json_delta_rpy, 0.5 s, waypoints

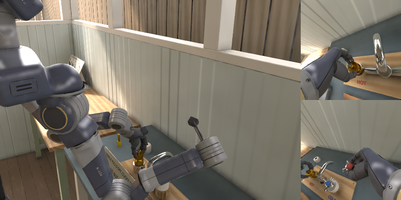R 481 -347 220, 8 71 -70, 99 -11 0, 12, tips 16 27 124, 15 64 125, 6 45 62, -10 43 55, -22 42 51. L 469 -49 104, 1 0 -100, -96 -28 -1, 33, tips 15 -23 124, 24 -70 125, 6 -71 125, -10 -42 56, -22 -42 51. Base. Camera -198 -841 740, 64 69 -35, 73 -68 0

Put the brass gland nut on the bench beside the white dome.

{"right": {"position": {"x": -0.3, "y": -0.1, "z": 0.3}, "grip": 0.00, "thumb": {"thumb_x": 5.0, "thumb_y": 38.1, "thumb_z": -17.1}, "index": {"index_x": 8.0, "index_y": -38.0, "index_z": -20.9}, "middle": {"middle_x": 0.0, "middle_y": 0.0, "middle_z": 0.1}, "ring": {"ring_x": -0.3, "ring_y": -0.5, "ring_z": -0.4}, "little": {"little_x": 0.5, "little_y": 0.0, "little_z": 0.3}}, "left": {"position": {"x": -0.9, "y": 0.2, "z": 7.4}, "rotation": {"roll": 0.0, "pitch": 0.1, "yaw": -0.2}, "grip": 0.19, "thumb": {"thumb_x": 2.5, "thumb_y": -27.5, "thumb_z": -8.9}, "index": {"index_x": -2.0, "index_y": 14.9, "index_z": -4.1}, "middle": {"middle_x": -0.5, "middle_y": 12.2, "middle_z": -3.9}, "ring": {"ring_x": -0.9, "ring_y": 0.2, "ring_z": 0.4}, "little": {"little_x": 0.3, "little_y": 0.0, "little_z": -0.1}}, "base": {"forward": 0.1, "left": -0.1, "turn_left": 0.0}}
